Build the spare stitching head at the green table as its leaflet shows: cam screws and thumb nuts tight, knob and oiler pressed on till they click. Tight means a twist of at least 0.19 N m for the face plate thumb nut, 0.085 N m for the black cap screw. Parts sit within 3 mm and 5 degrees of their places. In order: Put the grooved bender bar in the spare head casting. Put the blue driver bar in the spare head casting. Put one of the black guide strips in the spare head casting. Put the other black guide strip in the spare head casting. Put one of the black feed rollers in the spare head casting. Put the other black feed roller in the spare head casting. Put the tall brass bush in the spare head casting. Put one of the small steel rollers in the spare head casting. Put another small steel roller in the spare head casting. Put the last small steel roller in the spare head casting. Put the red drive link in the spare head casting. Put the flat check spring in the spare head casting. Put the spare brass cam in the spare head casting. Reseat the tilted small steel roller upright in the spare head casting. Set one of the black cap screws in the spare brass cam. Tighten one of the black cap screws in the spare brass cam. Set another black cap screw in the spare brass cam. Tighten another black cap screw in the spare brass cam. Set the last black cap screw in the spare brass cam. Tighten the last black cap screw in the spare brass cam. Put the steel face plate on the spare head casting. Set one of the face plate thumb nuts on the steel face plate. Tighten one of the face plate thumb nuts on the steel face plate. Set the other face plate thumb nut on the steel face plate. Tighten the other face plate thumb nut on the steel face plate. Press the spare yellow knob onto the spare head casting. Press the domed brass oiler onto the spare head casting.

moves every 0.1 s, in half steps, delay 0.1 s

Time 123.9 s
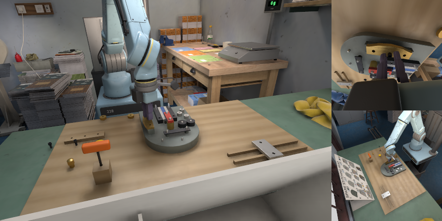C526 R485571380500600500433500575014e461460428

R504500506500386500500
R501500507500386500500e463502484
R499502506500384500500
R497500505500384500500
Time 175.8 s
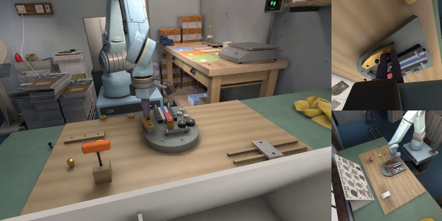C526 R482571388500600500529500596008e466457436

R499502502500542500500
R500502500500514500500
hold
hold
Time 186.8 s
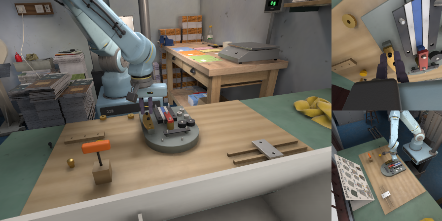C526 R481571389499600500600501508015e423468413

hold
hold
R500500500500500500485
hold
hold
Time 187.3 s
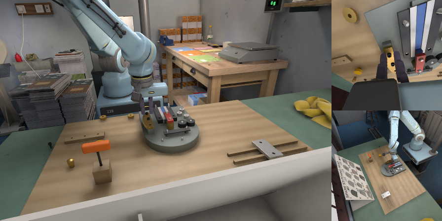C526 R481571389499600500599501515014e422469413

hold
hold
hold
R500500500500514500500
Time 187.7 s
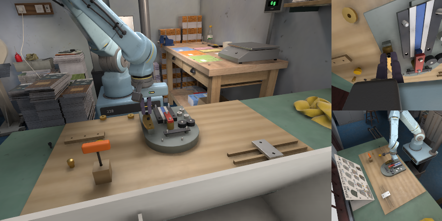C526 R481571389500600500599500515008e422469413

R500500500500540500500
R501500503500568500500e525482517
R501500503500592500500e537474525
R501500503500604500500
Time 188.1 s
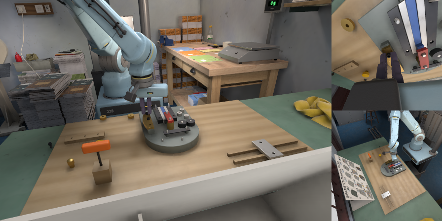C526 R481571389500600500599500487008e425467414

R502500501500606500500
R502500501500608500500
R504500502499610502500
R503500499499612502500
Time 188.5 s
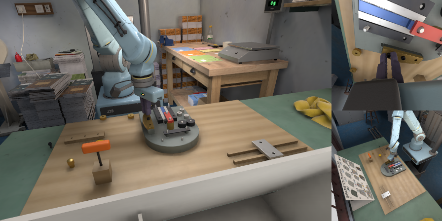C526 R481571390500600501559500420008e432462419

R503500499500614500500
R504500497500614500500
R504500497501614503500
R502500496501614503500
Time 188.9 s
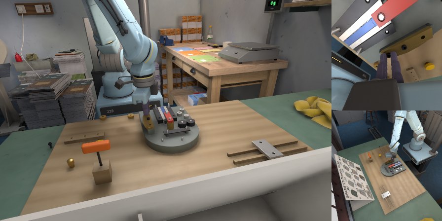C526 R482571390501600500478500402008e440459424

R502500496500612500500
R502500496500612500500
R500500496502614501500
R500500496502614501500
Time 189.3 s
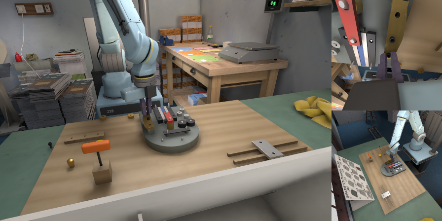C526 R483571390500600500412500453008e448457428

R497500496502614501500e526498511
R497500496500614500500
R497500496499614502500
R496500498502612501500
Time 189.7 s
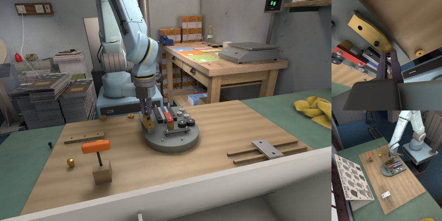C526 R483571389500600500407500537008e454456431

R496500498502614501500
R496500500500614500500
R496500500500614500500
R496500500500612500500e523502512
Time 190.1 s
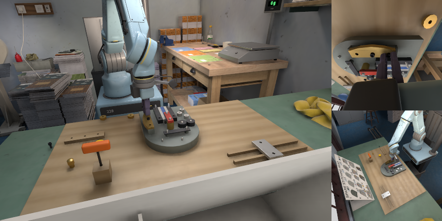C526 R482571388500600500468500595008e462456434

R495500502500614500500
R496500503500608500500
R496500503500590500500
R499500502500566500500
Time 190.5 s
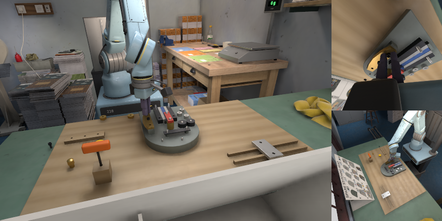C526 R482571388500600500550500587008e468457437

R499500502500534500500
R500500500500510500500
hold
hold
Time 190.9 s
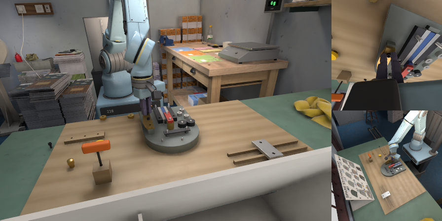C526 R481571389500600500574500567008e470457438

R500500500500498500510
R500500500500500500506
R500500500500500500500
hold
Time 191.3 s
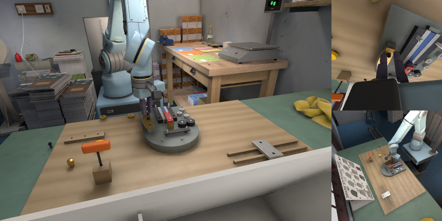C526 R481571389500600500574500568014e470457438

R500500500500490500500
R499500497500466500500
R501500494500438500500
R503500495500410500500
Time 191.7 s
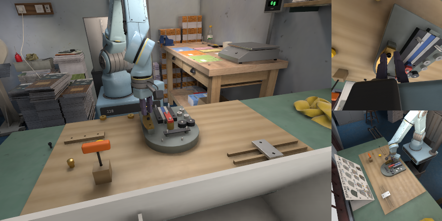C526 R481571388500600500565500576014e469457438

R505500498500394500500
R507500499500388500500
R507500499500386500500
R506500501500386500500
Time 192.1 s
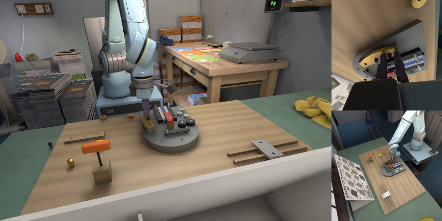C526 R482572388500600500496500600014e464457435

R505500503502388501500
R504500504502388501500e465502480
R504500504500386500500
R502500505501388498500
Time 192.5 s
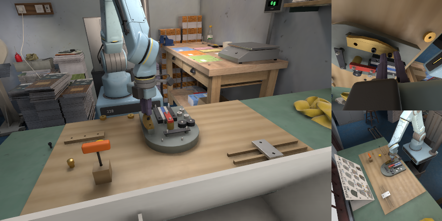C526 R483571388499600500421499562014e457457431

R503500508500388500500
R500500509500386500500
R498500508500388500500
R497500505500388500500
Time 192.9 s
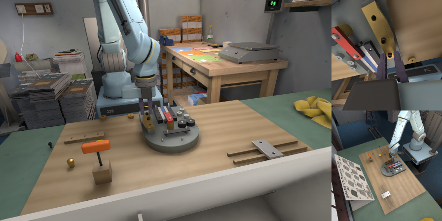C526 R484571390500600500402500481014e450457428

R496500504500388500500
R494500504500386500500
R494502504500386500500
R495500502501388498500
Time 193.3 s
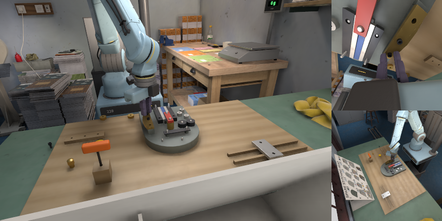C526 R483571391499600500450500413014e444458425

R493500501501388498500e457512479
R492500498500386500500
R495500497500386500500
R495500497500390500500
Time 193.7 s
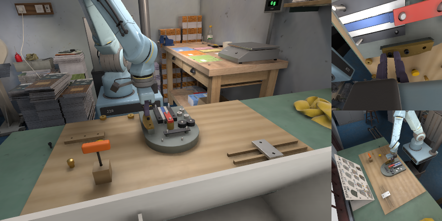C526 R481571391500600500533500406014e435461421

R494500495500392500500
R496500494501392498500
R498500495501396498500
R500500496500410500500e472522479
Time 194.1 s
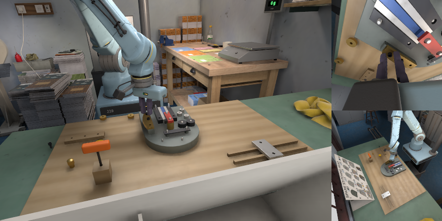C526 R481571390500600500592501461014e428464417

R504500496500428500500
R504502497500460500500
hold
R500500500
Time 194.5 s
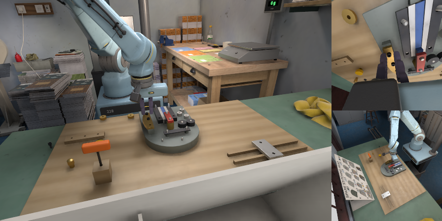C526 R481571389499600500599501513014e424468414

hold
R500500500500500500485
hold
hold
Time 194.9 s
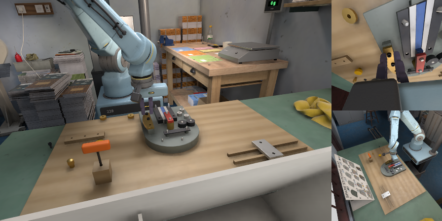C526 R481571389499600500599501514012e424468413

hold
R498500499500506500500
R499500502500530500500
R499500502500558500500
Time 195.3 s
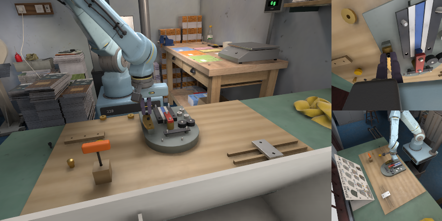C526 R481571389500600500599500512008e424468414

R501500503500584500500
R501500503500602500500
R501500503500608500500
R501500503500610500500
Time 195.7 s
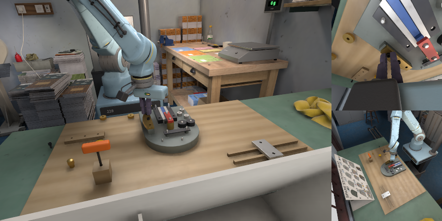C526 R481571390500600500589500455007e429464417

R504500502499612502500
R504500502501612503500
R504500500500614500500e530488515
R503500499500616500500
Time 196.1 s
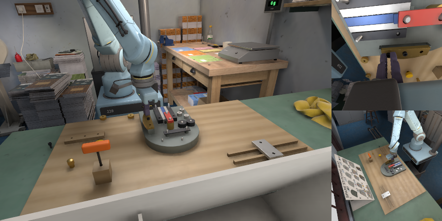C526 R482572390500600500526500403007e436460421

R504500497500616500500
R504500497501616503500
R504500497501614503500
R502500496500614500500
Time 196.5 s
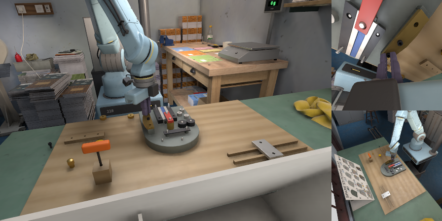C526 R483572390500600500442500419007e444458425

R502500496500616500500
R500500496500614500500
R500500496502614501500
R498500495502614501500
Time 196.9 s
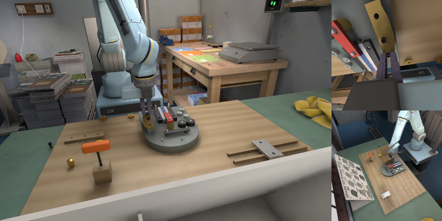C526 R483572390500600500400500492007e451457429

R497500496500616500500e525500513
R497500496499616502500
R496500498502614501500
R496500498500616500500
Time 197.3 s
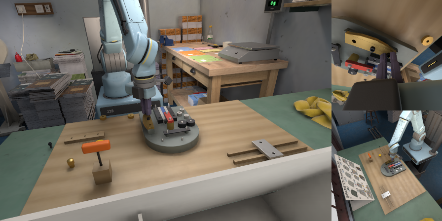C526 R483572389500600500430500571007e457456432

R496500498500614500500
R496500500500614500500
R496500500500614500500
R496500500502614501500
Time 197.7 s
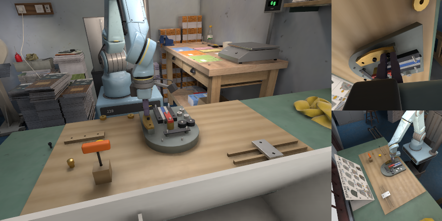C526 R482572388500600500509500600007e465457435

R497500501502598501500e523504512
R497500501499578502500
R497500501497546501500
R500500500498516499500
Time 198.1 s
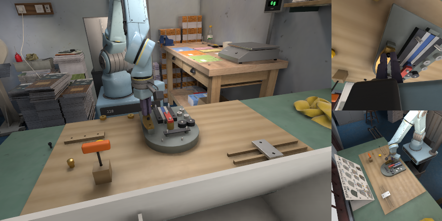C526 R481572389500600501574499567007e470457438

R500500500500502500500
hold
R500500500500500500510
R500500500500500500507
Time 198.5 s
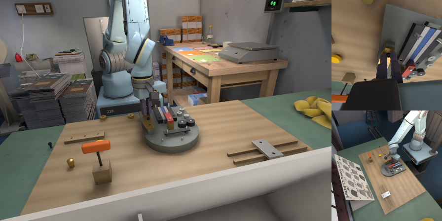C526 R481572389500600501579500561007e471457439

hold
hold
R500500500500498500500
R499500497500476500500
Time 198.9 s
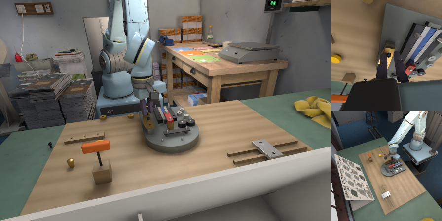C526 R481572389500600501579500561015e471457439

R498500495500448500500
R500500496500418500500
R504500497500396500500
R505500498500390500500
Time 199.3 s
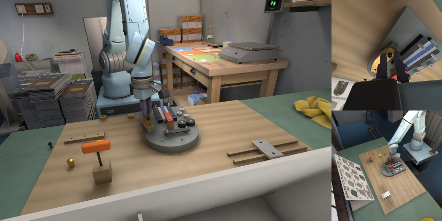C526 R481572388499600500543500590015e468457437

R507500499501386498500
R507500499501386498500
R506500501500386500500
R507500504500386500500e469500482
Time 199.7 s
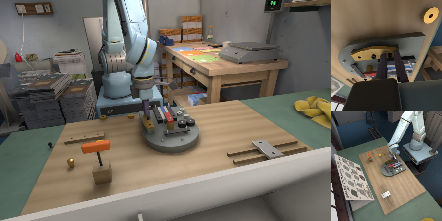C526 R483572388500600500459500591015e461457433

R506500505500386500500e466500483
R502500505500386500500e470500485
R501500507500386500500
R501500507500386500500
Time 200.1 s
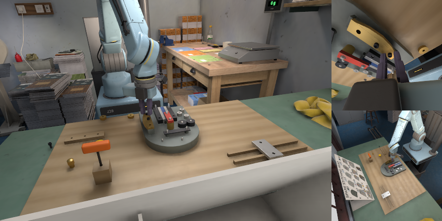C526 R484572389500600500404500527015e455457430

R501500507500386500500
R498500508500386500500
R495500506500386500500
R496500504500386500500
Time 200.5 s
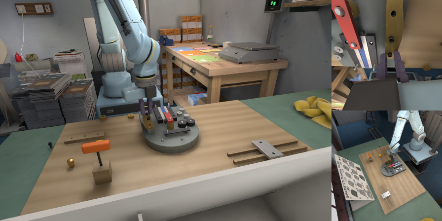C526 R483572390500600500417500444015e448457427

R496500504500386500500e460510482
R494500504500388500500
R491500500501386498500
R494500499501388498500
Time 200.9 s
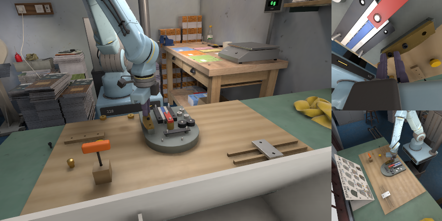C526 R482572391499600500488500401015e440459423

R493500496498390499500
R495502497500390500500
R496502496500390500500
R496500496500392500500
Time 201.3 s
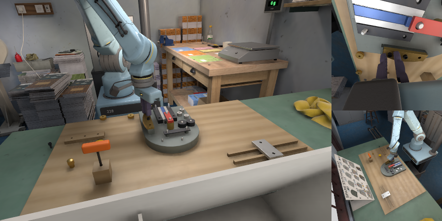C526 R481572391499600500566501425015e433462419

R496498496500396500500
R498500495501404498500e461528471
R503502495501416498500
R503502495500440500500
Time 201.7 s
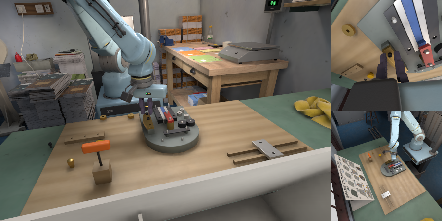C526 R480572389500600500600500491015e425466415

R503500499500472500500
hold
R500500500500500500500
hold
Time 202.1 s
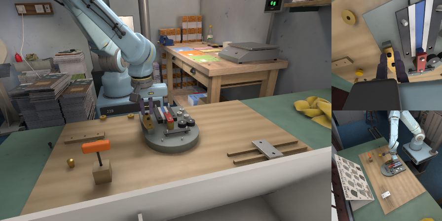C526 R481572389500600500599500511015e423468413

R500500500500500500485
hold
hold
hold
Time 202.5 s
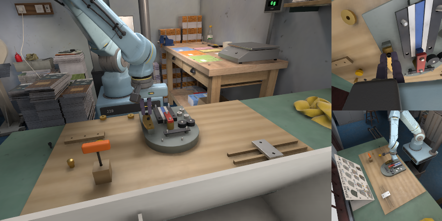C526 R481572389500600500599500511009e423468413

hold
hold
R500500500500514500500
R499500502500540500500
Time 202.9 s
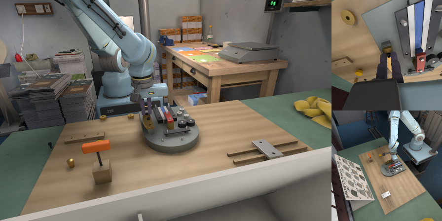C526 R481572389500600500600500510008e423468413

R501500503500568500500e527482518
R501500503502592501500
R501500503500604500500
R503500504499606502500
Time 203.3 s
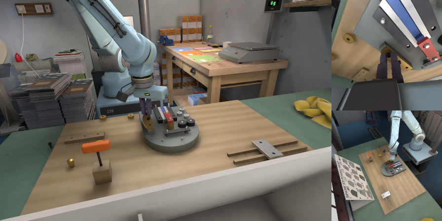C526 R481572390500600501589500455008e428465416

R504500502499608502500
R504500502500610500500
R504500500500614500500
R504500500499614502500
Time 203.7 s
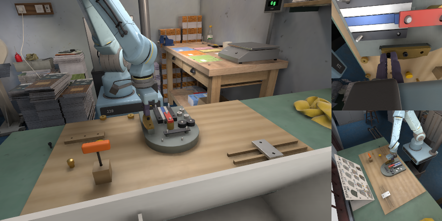C526 R482572390500600500527500404008e435461420

R503500499499614502500
R504500497502614501500
R504500497502612501500
R502500496499612502500
